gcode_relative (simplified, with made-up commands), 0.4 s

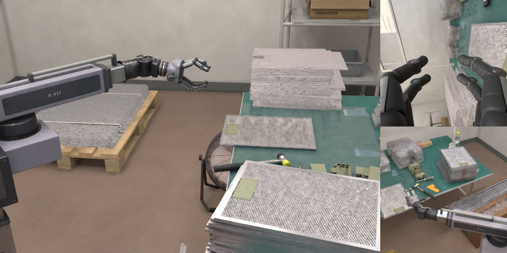R 751 -142 265, 70 -70 -15, -10 10 -99, 49, tips 18 -33 146, 18 32 147, -18 32 147, -18 -32 147. Camera -289 -1531 872, 51 74 -43, 81 -58 -3

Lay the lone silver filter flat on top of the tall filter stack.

G91 G1 X0.0 Y0.0 Z-40.9 A0.0 B0.0 C0.0 S49.1
